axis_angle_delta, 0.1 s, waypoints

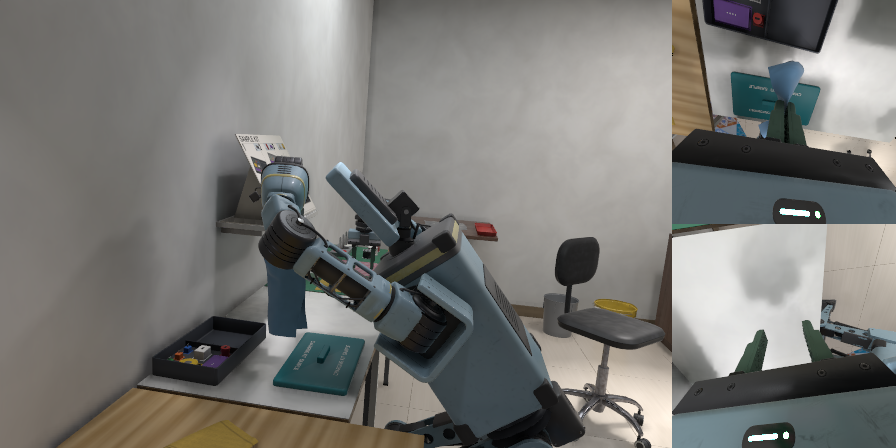R 340 -377 920, 0 1 -100, -99 -16 0, 50. L 471 70 1051, 1 2 -100, 0 -100 -2, 3. Base. Camera 21 1354 1352, 23 -96 -16, -97 -25 6

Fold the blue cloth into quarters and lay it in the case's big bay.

right position: 0.0 -0.1 -0.1; rotation: 0.99 -0.12 -0.02 0.1
left position: 0.0 -0.1 0.0; rotation: 0.98 -0.07 -0.17 0.1; gripper: 0.1
base: 0.4 1.4 0.0
